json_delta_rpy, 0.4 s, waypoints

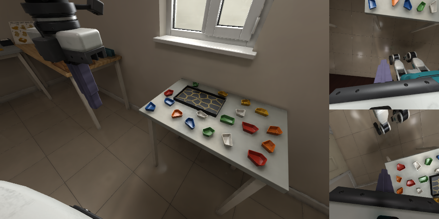R 430 -330 262, 0 0 -100, 63 78 0, 0. L 325 296 322, 0 0 -100, 0 -100 0, 0. Base. Head 21 41. Camera 148 30 523, 71 27 -65, 36 -93 0

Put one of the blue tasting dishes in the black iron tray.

{"right": {"position": {"x": 0.6, "y": 0.3, "z": -0.4}, "rotation": {"roll": 0.0, "pitch": 0.2, "yaw": 0.0}}, "left": {"position": {"x": 0.7, "y": 0.6, "z": -0.5}, "rotation": {"roll": 0.0, "pitch": 0.1, "yaw": 0.0}}, "base": {"forward": 101.2, "left": 6.1, "turn_left": 6.9}}
